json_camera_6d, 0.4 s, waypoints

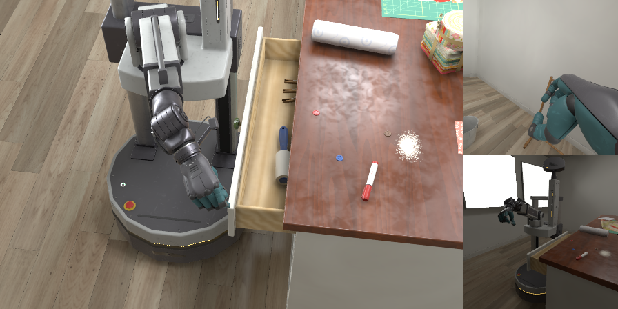R -9 115 1392, 53 71 46, 14 46 -88, 9, tips 17 28 103, 18 68 105, 6 36 86, -9 31 78, -19 32 70. Camera 2259, -2 -63 -78
{"arm": {"position": [-0.009, 0.115, 1.392], "rotation": [0.837, -0.527, -0.146, 0.139, 0.463, -0.875], "gripper": 0.009, "thumb": [0.017, 0.028, 0.103], "index": [0.018, 0.068, 0.105], "middle": [0.006, 0.036, 0.086], "ring": [-0.009, 0.031, 0.078], "little": [-0.019, 0.032, 0.070]}}

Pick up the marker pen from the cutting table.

{"arm": {"position": [0.131, 0.094, 1.426], "rotation": [0.817, -0.523, 0.242, 0.421, 0.255, -0.871], "gripper": 0.012, "thumb": [0.017, 0.026, 0.104], "index": [0.017, 0.070, 0.106], "middle": [0.006, 0.036, 0.087], "ring": [-0.009, 0.031, 0.078], "little": [-0.018, 0.032, 0.071]}}
